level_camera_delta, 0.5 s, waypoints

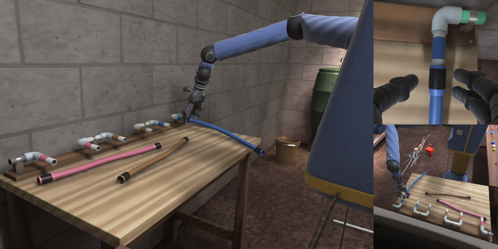R 26 327 1501, -24 94 23, 54 -7 84, 53, tips 0 -39 176, 15 36 178, -15 37 178. Base. Camera 395, 1 24 97, 100 -4 0

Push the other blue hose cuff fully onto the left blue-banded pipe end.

R516471485499502499499t500501500i500500500m500500500 B500500500
